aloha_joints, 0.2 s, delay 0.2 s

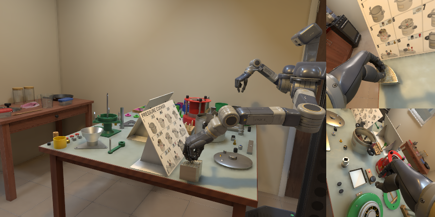R joints 93 84 -57 108 108 -88 -19, 370 -339 292, 0 0 -100, 79 61 0, 6, tips 15 32 125, 16 61 125, 6 44 74, -10 40 66, -22 39 59. L joints 79 76 -84 57 90 -52 -6, 527 578 97, 6 -19 -98, -95 -31 0, 7, tips 15 -36 125, 24 -56 126, 7 -59 127, -10 -40 59, -21 -40 53. Torso joints 559. Base. Camera 368 1457 493, 32 -92 -21, -94 -33 4
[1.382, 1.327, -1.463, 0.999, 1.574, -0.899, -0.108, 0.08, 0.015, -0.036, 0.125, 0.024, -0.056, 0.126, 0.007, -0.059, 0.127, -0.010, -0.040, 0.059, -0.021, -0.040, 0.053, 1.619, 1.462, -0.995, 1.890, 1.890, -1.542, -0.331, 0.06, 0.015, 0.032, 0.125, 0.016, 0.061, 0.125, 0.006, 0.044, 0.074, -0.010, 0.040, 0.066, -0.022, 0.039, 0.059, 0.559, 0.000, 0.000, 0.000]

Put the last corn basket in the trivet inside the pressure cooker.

[1.396, 1.451, -1.437, 1.041, 1.634, -0.986, -0.051, 0.00, 0.016, -0.053, 0.119, 0.023, -0.049, 0.123, 0.006, -0.050, 0.122, -0.010, -0.042, 0.056, -0.021, -0.041, 0.052, 1.621, 1.462, -0.993, 1.890, 1.891, -1.543, -0.332, 0.06, 0.015, 0.032, 0.125, 0.015, 0.062, 0.125, 0.006, 0.043, 0.074, -0.010, 0.040, 0.066, -0.021, 0.039, 0.059, 0.559, 0.000, 0.000, 0.000]
